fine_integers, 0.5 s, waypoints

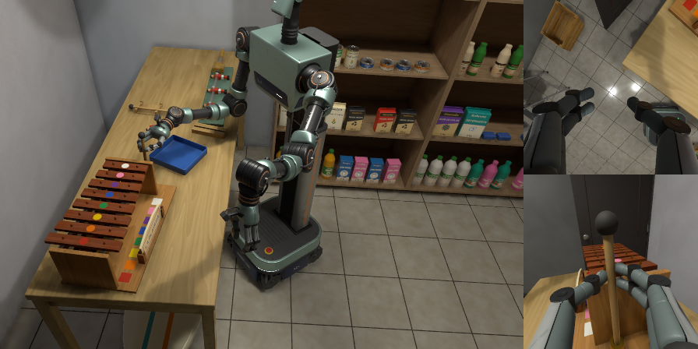R 656 -108 221, 83 56 0, 56 -83 0, 8, tips 0 -12 145, 12 13 147, -12 13 146. L 632 546 306, 19 10 -98, -8 -99 -11, 46, tips 0 32 145, 12 -31 146, -12 -31 146. Base. Camera 1064 1160 1260, -46 -58 -67, -81 58 5
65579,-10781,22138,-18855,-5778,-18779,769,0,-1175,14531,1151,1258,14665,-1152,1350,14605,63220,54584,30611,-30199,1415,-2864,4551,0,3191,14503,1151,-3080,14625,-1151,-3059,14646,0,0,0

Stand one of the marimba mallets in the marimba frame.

65684,-11208,19371,-18618,-5443,-18797,0,0,-358,14164,1151,440,14381,-1152,742,14375,63210,54591,30616,-30183,1416,-2868,4547,0,3142,14500,1151,-3036,14619,-1152,-3068,14640,1,1,-4
